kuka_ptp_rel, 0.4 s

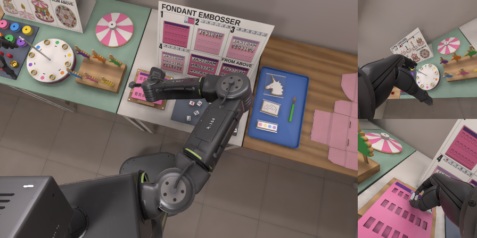R joints 82 47 -115 115 26 -64 123, 510 -168 46, 11 23 -97, 91 -42 0, 7, tips 13 26 104, 13 53 105, 6 38 53, -8 36 47, -18 35 43. L joints 132 54 -114 116 83 -70 62, 511 205 350, 0 0 -100, -100 0 0, 81, tips 13 10 103, 18 -89 104, 3 -90 105, -11 -90 102, -24 -88 86. Torso joints 781. Base. Camera 140 -239 909, 20 -2 -98, -17 -99 -1

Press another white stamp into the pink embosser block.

R: PTP_REL {A1 -1.31, A2 -0.46, A3 0.02, A4 -1.12, A5 -1.14, A6 0.55, A7 0.46}
R: GRIP(0.0)
